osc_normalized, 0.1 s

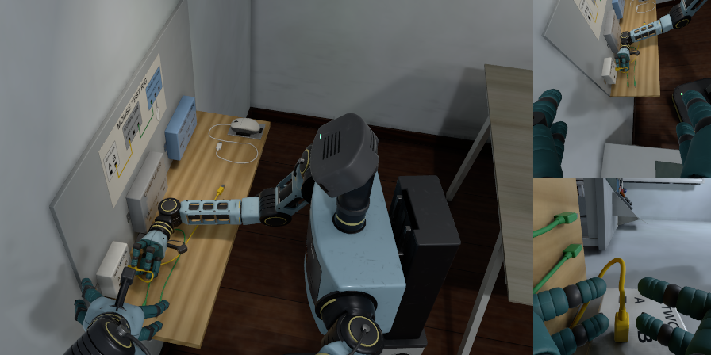R 546 -131 74, 31 95 -3, -3 4 100, 24, tips 19 -20 109, 19 20 109, -19 20 109, -19 -20 109. L 475 228 509, 7 -74 -67, -94 17 -29, 112, tips 19 66 131, 19 -66 131, -19 -66 131, -19 66 131. Base. Camera 278 741 1338, -5 -70 -72, -100 4 3

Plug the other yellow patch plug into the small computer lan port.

[-0.020, -0.040, 0.006, -0.031, 0.008, -0.055, 0.58, 0.000, 0.000, 0.000, 0.000, 0.000, 0.000, 0.000, 0.000, 0.000, 0.000, 0.000, 0.000, 0.000, 0.000, 0.000, 0.000, 0.000, 0.000, -1.00, 0.000, 0.000, 0.000, 0.000, 0.000, 0.000, 0.000, 0.000, 0.000, 0.000, 0.000, 0.000, 0.000, 0.000, 0.000]
